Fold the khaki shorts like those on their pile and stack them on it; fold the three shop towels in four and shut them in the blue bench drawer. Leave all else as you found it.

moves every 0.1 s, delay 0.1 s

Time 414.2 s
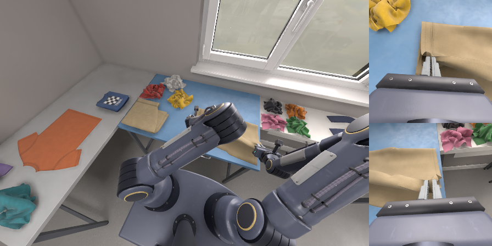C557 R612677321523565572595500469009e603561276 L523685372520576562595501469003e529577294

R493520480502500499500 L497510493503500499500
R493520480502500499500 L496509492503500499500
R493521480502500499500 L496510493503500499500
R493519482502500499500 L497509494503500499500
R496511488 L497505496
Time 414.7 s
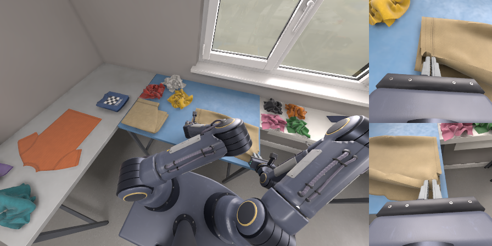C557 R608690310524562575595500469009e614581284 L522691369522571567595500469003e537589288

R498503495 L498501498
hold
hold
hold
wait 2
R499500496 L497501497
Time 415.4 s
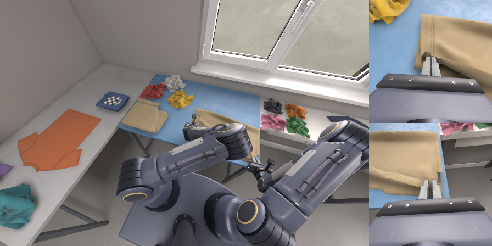C557 R607692308524562575595500469009e615583284 L522692368522571567595500469003e537590288

R497502493 L496502494
R497502493 L496502494
R498501495500500500510 L498501495500500500512
R499500496500500500506 L498500497
R499499497500501500521 L498499498500500500527
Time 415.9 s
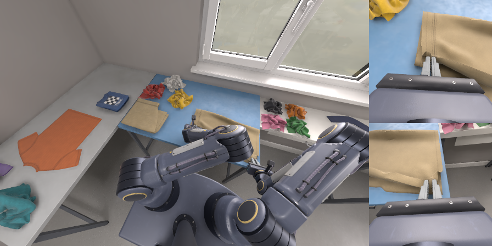C557 R607693306524561575595500469011e616586284 L521693365522571567595500468003e538591287

hold
R498499499
L499500499
hold
hold
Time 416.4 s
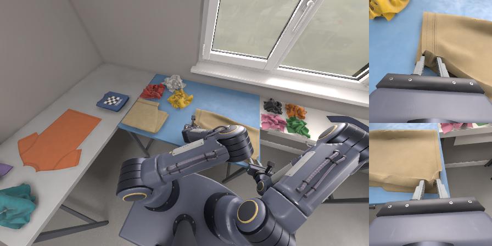C557 R607693305525561575595500469030e617586284 L520693365522571567595500469030e538591287

R499499500500499500515 L499499499500500500515
hold
hold
hold
hold
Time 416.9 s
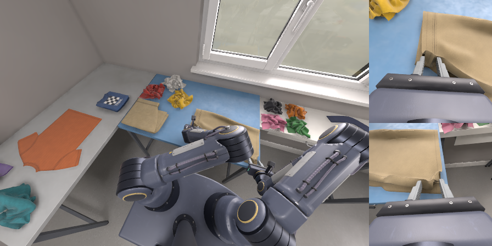C557 R607693305524562575595500469045e617586284 L520693365522571567595500469043e538591286

hold
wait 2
R496491491496500501507 L495491491496500501508
R494482484491500502515 L492482483491500503515
R494478484489500503500 L491478483489500504500
R495479489488500504518 L491479489488500504504
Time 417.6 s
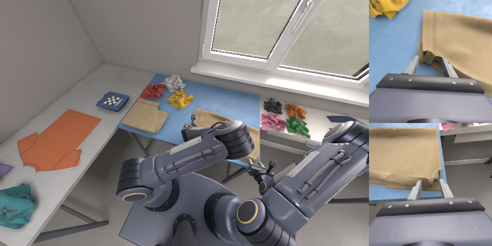C557 R605688301523568570595500469045e612573280 L519688361520577561595500469060e531577288

R497480494487500504500 L492480495488500504500
R499480498487500504506 L491481500487500504503
R500480499486501504500 L488482503487499504500
R501481500486501504503 L486481505488500503503
R501481500486500505500 L483480507488500504500
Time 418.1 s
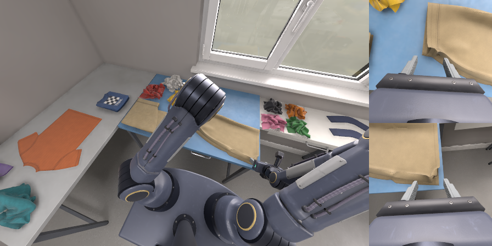C557 R605678299517584552595500469070e596549263 L514678360514590542595500469070e497553305

R502482501485500505504 L480480510488500504504
R503482502484500505500 L478481512488500504500
R503483503483500505503 L476482513487500504503
R505483504483500506500 L474483515486500504500
R506483507482500506504 L473483517485500504503
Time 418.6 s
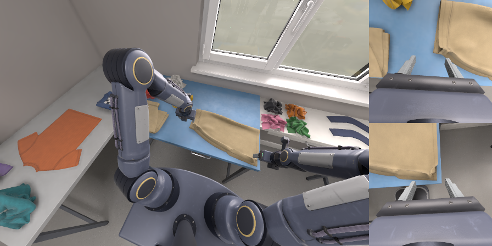C557 R607668301509596526595500469076e590542251 L503668366506598521595500469077e461552319

R507484509482500506500 L472485520486500504500
R506485510483500505500e505507516 L473486521487500504500
R504490506489500504500e505506512 L482491513491500503500
L493497503
hold
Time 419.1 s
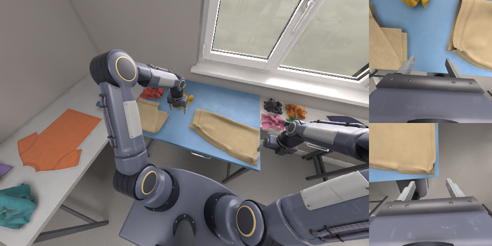C557 R610661305500600500595500469080e591544255 L491661375501600500595499469080e454556323

hold
hold
hold
R500500499
R500501499 L500500500
hold
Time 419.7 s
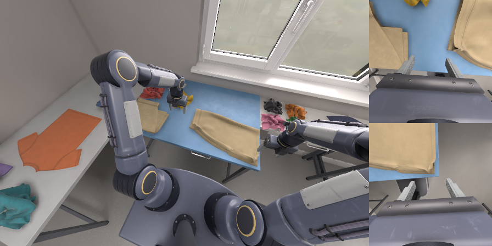C557 R610662305500600500595500469080e591544256 L491662375500600500595500469080e454556324

hold
L500499499
hold
R497501504501501499503 L512501498501503500503
R494505514503504498500 L534505497503508499500
R493508520504506498505 L549508496505511498506
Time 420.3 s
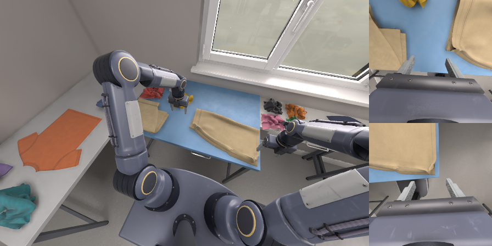C557 R609663308501600502594500466080e591545258 L498663375501600502593500464080e458557325

R492510521505506498500 L552510495505512498500
R492510519505506498508 L547510494505511498503
R492510517505505499500 L544511494504510497500
R493511516504505499503 L541512494504510497503
R493513514504504498500 L537512495504509498500e520513508
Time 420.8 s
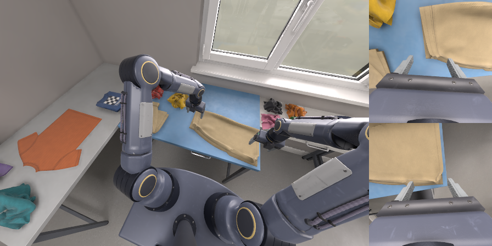C557 R605669318504599510590500457091e589547267 L523669372506599509584500446092e471561328

R493513512504504498503 L533513494503508498500e518513507
R493513510503504498500 L529514494502507498500
R494514508502503499503 L524514495502506498505
R495515507502502499500 L519514496502505498500
R496515505502502499500 L514515497502503498503
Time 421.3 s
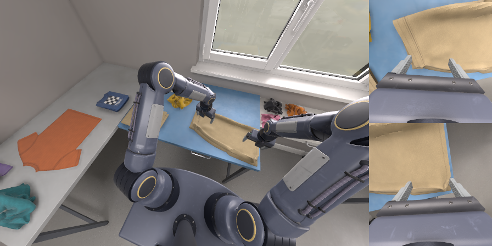C557 R603676323508599514587500451097e587550275 L537676370510599512577500436097e479566331

R496515503 L508515498501502499500
R496517501 L504517498
R497519499 L501519497
R498522497500500500503 L498522496
R498523495 L497523494
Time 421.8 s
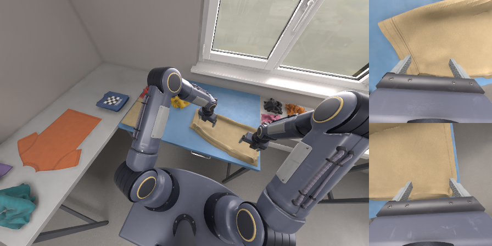C557 R601687324509599515587500450097e586557285 L540687369511599513575500434100e486573333

R497521494 L496522493
R496517493 L496517492
R495510493 L495510491
R495505491 L494505490
R493502489 L492501489
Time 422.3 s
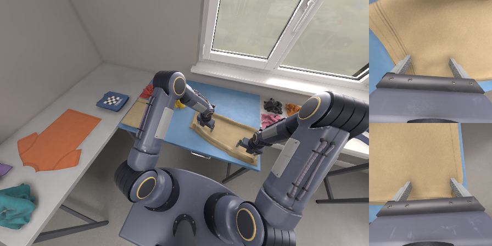C557 R599695321509599515587500450100e586562290 L538695365511599513575500434100e489575334

R492500487 L491500487
R490500485 L489500485
R490500483 L487501483
R489500482 L486500483
R488500480 L485500482
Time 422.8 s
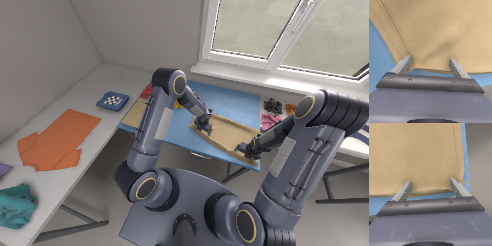C557 R595696314509599515587500450100e583561291 L533695358511598513575500434100e489572331

R489500481 L485500482
R489500482 L485500483
R490500483 L486500485
R491499484 L486500486
R493499486 L487499488
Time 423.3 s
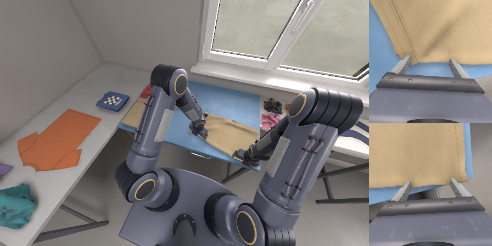C557 R589696304509599515587500450100e578560292 L525696349511598513576500434100e490566326

R495500489 L489499490
R496495491 L490495492
R497485493 L491486495
R498473495 L491473497
R498463496 L491463497
